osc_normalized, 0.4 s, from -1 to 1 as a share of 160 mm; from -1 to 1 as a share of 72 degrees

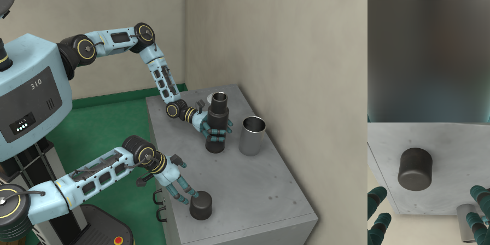R 533 137 140, 35 41 -84, -76 65 0, 96, tips 18 -56 131, 19 56 131, -19 56 131, -19 -57 131. L 536 427 108, 100 -5 -1, -5 -100 0, 32, tips 19 24 129, 19 -24 129, -19 -25 129, -19 25 129. Camera 819 -330 913, -38 62 -69, 85 52 0

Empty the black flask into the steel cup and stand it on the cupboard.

[0.000, 0.000, 0.000, 0.000, 0.000, 0.000, -0.74, 0.000, 0.000, 0.000, 0.000, 0.000, 0.000, 0.000, 0.000, 0.000, 0.000, 0.000, 0.000, 0.000, 0.000, 0.000, 0.002, -0.005, 0.000, 0.22, 0.000, 0.151, 0.032, 0.000, -0.222, 0.074, 0.000, -0.221, 0.074, 0.000, 0.222, 0.074]
